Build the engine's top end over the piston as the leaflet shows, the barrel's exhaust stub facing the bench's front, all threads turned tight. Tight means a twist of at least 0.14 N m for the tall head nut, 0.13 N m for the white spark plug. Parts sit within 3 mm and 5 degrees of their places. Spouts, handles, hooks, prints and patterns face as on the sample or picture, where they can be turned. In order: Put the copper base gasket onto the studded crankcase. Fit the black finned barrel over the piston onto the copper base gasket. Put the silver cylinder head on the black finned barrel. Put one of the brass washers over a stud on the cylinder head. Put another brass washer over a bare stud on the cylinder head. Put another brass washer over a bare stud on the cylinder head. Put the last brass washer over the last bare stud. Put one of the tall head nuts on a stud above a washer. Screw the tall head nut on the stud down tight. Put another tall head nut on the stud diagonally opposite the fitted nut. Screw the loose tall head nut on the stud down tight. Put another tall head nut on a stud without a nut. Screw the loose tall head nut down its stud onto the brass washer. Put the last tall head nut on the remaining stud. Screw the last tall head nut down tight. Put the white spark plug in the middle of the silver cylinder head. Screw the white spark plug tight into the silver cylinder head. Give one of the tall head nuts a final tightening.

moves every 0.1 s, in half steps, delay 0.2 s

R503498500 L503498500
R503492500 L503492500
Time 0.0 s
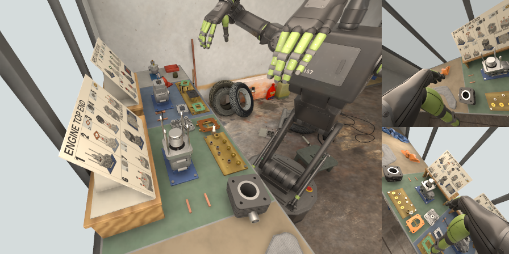C540 R523551448499600500425499434096t515488623i521606624m504606625r487607622l472604602e551537531 L551538349499600500575501566096t515512623i521394624m504394625r487393622l472396602e631527336

R503478500e500482500 L504478501e499480502
R504460501e500464500 L504462501e500464500
R504450501e500456500 L506450499e500454500
R504454498e500458500 L504454498e499458502
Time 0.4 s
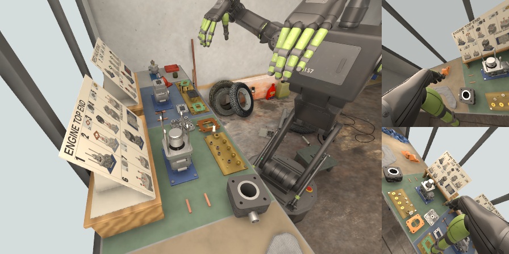C540 R523548448499600500425499434096t515488623i521606624m504606625r487607622l472604602e551536531 L551534349500600500575500566096t515512623i521394624m504394625r487393622l472396602e631525336

R504462498e497464500 L503462500e498462499
R503478500e497480500 L503478500e500476497
hold
L504500501
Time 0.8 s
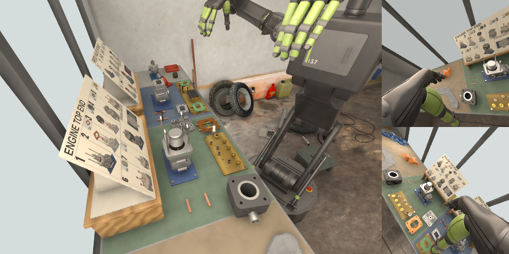C540 R523539447499600500425499434096t515488623i521606624m504606625r487607622l472604602e551526531 L551526349499600500575501566096t515512623i521394624m504394625r487393622l472396602e631516336

hold
L504496501
hold
B503502497
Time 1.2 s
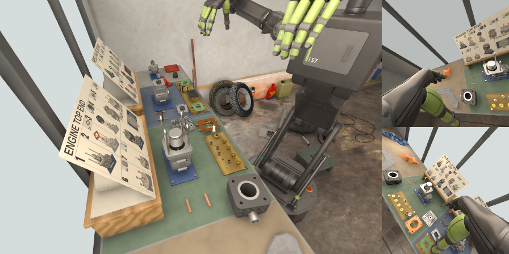C540 R523539448499600500425499434096t515488623i521606624m504606625r487607622l472604602e551525531 L551526349500600500575500566096t515512623i521394624m504394625r487393622l472396602e631515336

B509508490
B519515480
B529522471
B537528463
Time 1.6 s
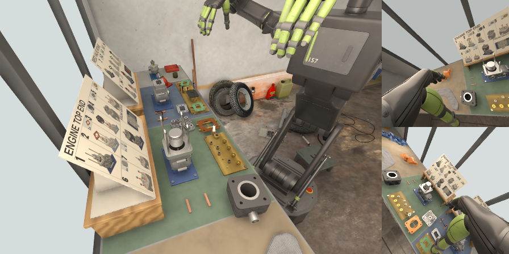C540 R522539448499600499423499436096t515488623i521606624m504606625r487607622l472604602e553525529 L548525348499600499577501563096t515512623i521394624m504394625r487393622l472396602e627515331

B543533457
B548536452
B551538448
B552538447
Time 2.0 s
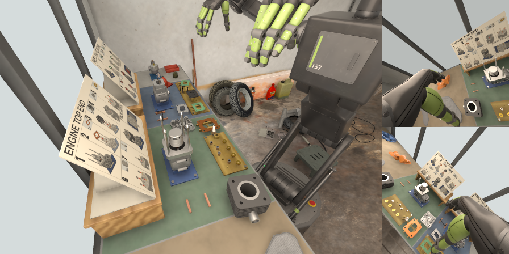C540 R520539440499600500417499445096t515488623i521606624m504606625r487607622l472604602e558524521 L534526338499600500584501555096t515512623i521394624m504394625r487393622l472396602e614515317

B551537448
B548535452
B543532457
B536527463
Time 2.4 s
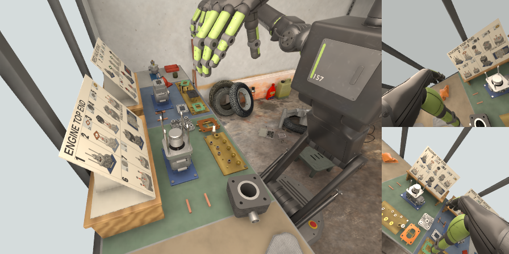C540 R513539433499600500408500460096t515488623i521606624m504606625r487607622l472604602e566526504 L509526330500600500592500539096t515512623i521394624m504394625r487393622l472396602e582515294

B528521471
B519515480
B509508490
hold
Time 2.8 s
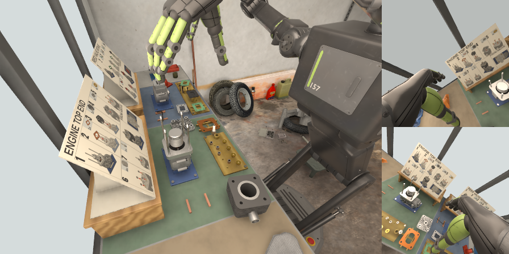C540 R510539429499600500405500468096t515488623i521606624m504606625r487607622l472604602e569526497 L497526327500600500595500531096t515512623i521394624m504394625r487393622l472396602e568514285

hold
hold
hold
hold
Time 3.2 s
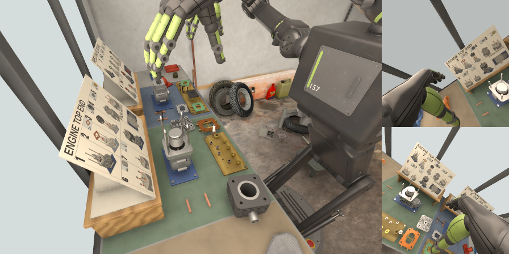C540 R510539430499600500405499469096t515488623i521606624m504606625r487607622l472604602e569526495 L497525328499600500595501530096t515512623i521394624m504394625r487393622l472396602e565514284

hold
hold
hold
hold
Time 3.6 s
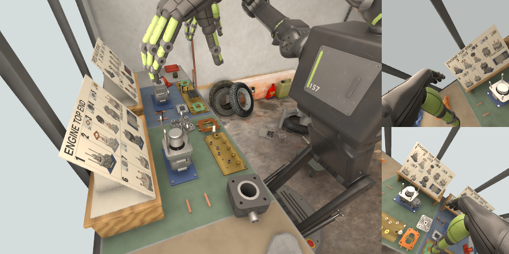C540 R509539429500600500405500469096t515488623i521606624m504606625r487607622l472604602e569525495 L496526327500600500595500530096t515512623i521394624m504394625r487393622l472396602e565515284

hold
Rm500498500 L502498497
Ri498500500m500481499r500489501l500498501
Ri496500500m500456485r500458494l502476507
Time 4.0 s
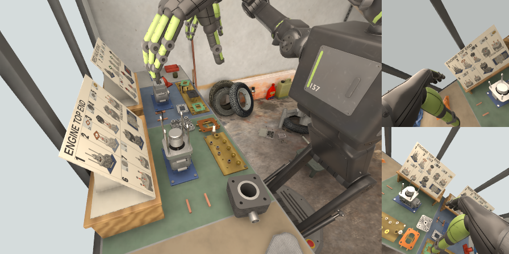C540 R510539429499600500405499469096t515488623i521606624m504606625r487607622l472604602e569525495 L496526328499600500595501530096t515512623i521394624m504394625r487393622l472396602e565515284

Ri495500500m502446462r502437467l506446496
Rm502460457r503451448l507440468
Ri498500500m502484470l505463455
Rl501490466
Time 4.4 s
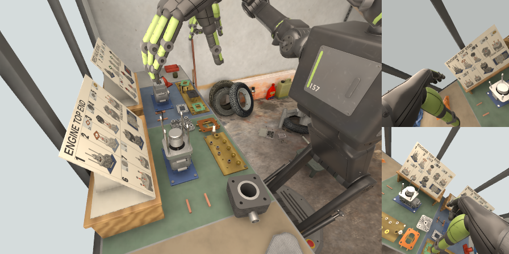C540 R510539429499600500405499469076t515488623i517605624m505552598r489549601l476561605e569525495 L496526327500600500595500530096t515512623i521394624m504394625r487393622l472396602e565515284

Rm500499494l500500486
Rm500500496r500500498l500502495
R502498497m500500497r500501496l500501497
R504500495498502499500
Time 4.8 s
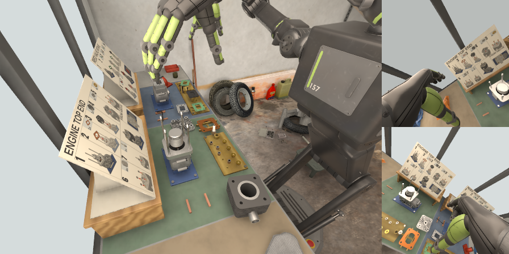C540 R510539429499600500405499469072t515488623i515606624m506544576r490540570l479538562e569525495 L496526327500600500595500530096t515512623i521394624m504394625r487393622l472396602e565515284

R504504491492504497500r500500498
R505508484488506493500r500500499
R504510478484508491500
R505514474480512487500e503496500
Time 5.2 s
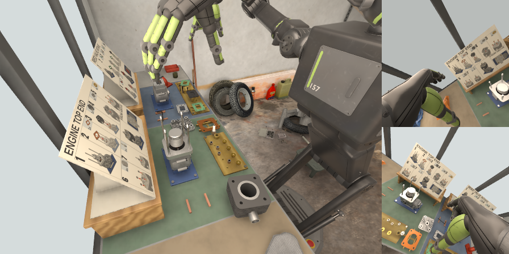C540 R510540427502600495404501472072t515488623i515606624m506544575r490540567l478539560e569526495 L496526327500600500595500530096t515512623i521394624m504394625r487393622l472396602e565515284

R507518468475514484500e504498501
R508518463470518483500e502504501
R508520459467522478500e499506502
R510520457463526472500e500504503
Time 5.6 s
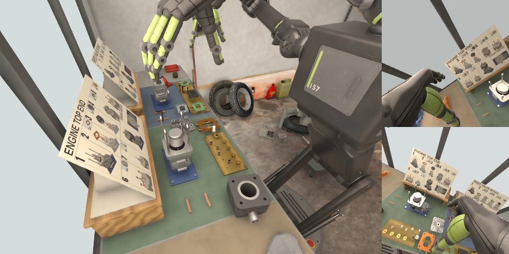C540 R511543421511597479402506480072t515488623i515606624m506544575r490540566l478539560e569525495 L496526327500600500595500530096t515512623i521394624m504394625r487393622l472396602e565515284

R509520454460528467500e500504503
R511518453456532465500e502504501
R508518453454538458500e502506501
R507516455453542452500e500508503
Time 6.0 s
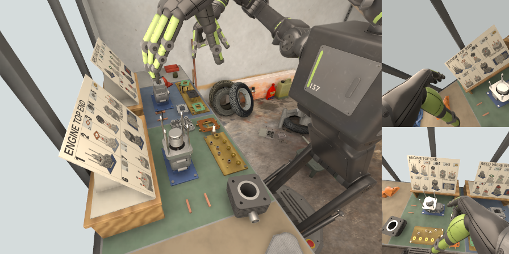C540 R513548411524583450403525495072t515488623i515606624m506544575r490540566l478539560e569526495 L496526327499600500595501530096t515512623i521394624m504394625r487393622l472396602e565515284

R504514455453546447500e500506503
R500514460451550443500e500506500
R495514464451554435500e500508503
R490514470450556430500e500508503
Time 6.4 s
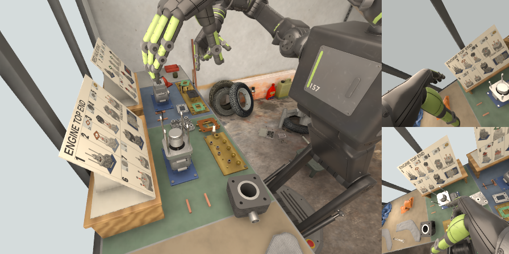C540 R513551400527549417420559509072t515488623i515606624m506544575r490540566l478539560e570527495 L496526327500600500595500530096t515512623i521394624m504394625r487393622l472396602e565515284

R484516478449560424500e503504502
R480520487450562420500
R476526495453564417500
R473532502452564414500e502510504
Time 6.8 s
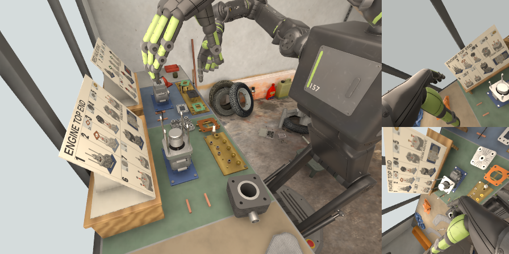C540 R509553393499504400468595504072t515488623i515606624m506544575r490540566l478539560e570528496 L496526327500600500595500530096t515512623i521394624m504394625r487393622l472396602e565515284

R472540511452566411500e502512504
R473548520451568408500e503510502
R477558528454568408500e505508504
R482566531454568408500e502506501
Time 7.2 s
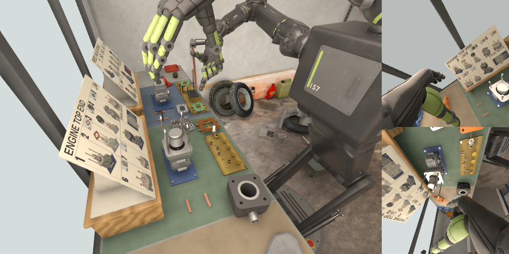C540 R500560396447486416526591469072t515488623i515606624m506544575r490540566l478539560e571530497 L496526327499600500595500530096t515512623i521394624m504394625r487393622l472396602e565515284

R488570536453570409500e503506502
R494576541453570412500e505508504
R503578542455570416500
R512582544459570419500
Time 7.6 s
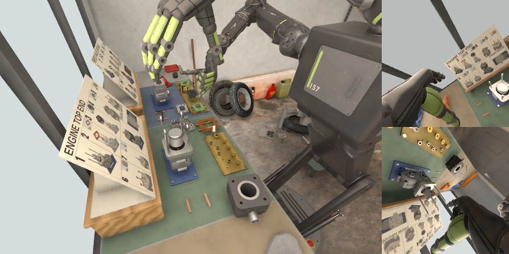C540 R494576405411514456545543422072t515488623i515606624m506544575r490540566l478539560e572531497 L496526327500600500595500530096t515512623i521394624m504394625r487393622l472396602e565515284

R521580546459570422500e506504505
R528578546460570427500e504506501
R532576544464568435500e503504502
R537572543467568438500
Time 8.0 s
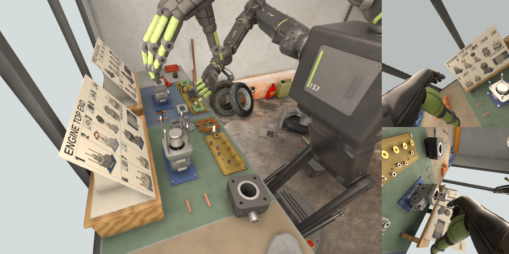C540 R497596416420559491508495400072t515488623i515606624m506544575r490540566l478539560e573533498 L496526327500600500595500530096t515512623i521394624m504394625r487393622l472396602e565515284

R542564541471566443500
R544560538473562450500
R545554534477560455500
R544548531480556460500
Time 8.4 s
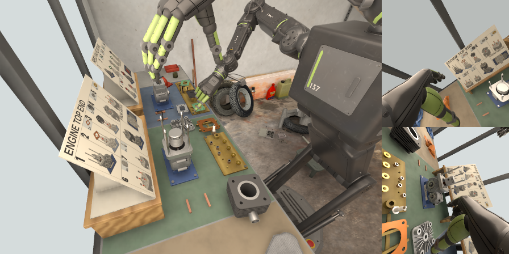C540 R506613427453588505453480414072t515488623i515606624m506544575r490540566l478539560e574534498 L496526327499600500595500530096t515512623i521394624m504394625r487393622l472396602e565515284

R543542530484550465500
R541536526487544470500
R536530522491540476500
R531522518493534480500
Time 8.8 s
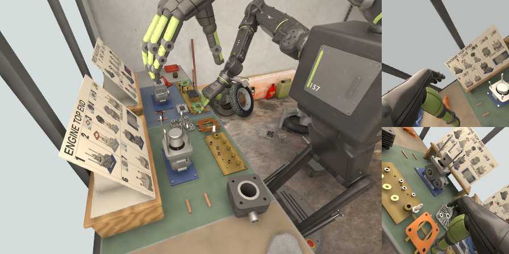C540 R516624434482598504419487443072t515488623i515606624m506544575r490540566l478539560e575535499 L496526327500600500595500530096t515512623i521394624m504394625r487393622l472396602e565515284

R528516513495528484500
R522512511497520488500
R515508506499512492500
R509504504498508496500
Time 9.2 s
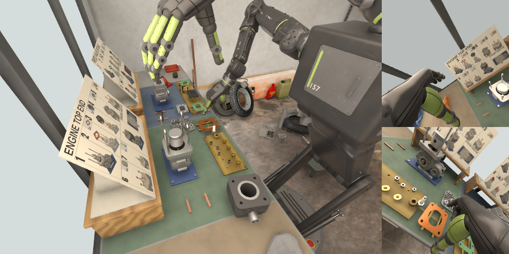C540 R522630437497600501406498465072t515488623i515606624m506544575r490540566l478539560e575535499 L496526327500600500595500530096t515512623i521394624m504394625r487393622l472396602e565515284

hold
R503498500500500500500
hold
hold
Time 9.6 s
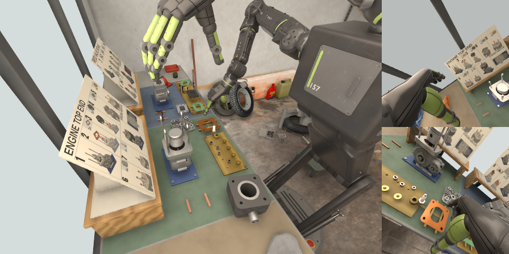C540 R524631438500600499405500470072t515488623i515606624m506544575r490540566l478539560e575535499 L496526327500600500595500530096t515512623i521394624m504394625r487393622l472396602e565515284

hold
hold
R504496498
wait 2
R502516497502500501500t500502501i500498501
R502534497t500512502i500489502
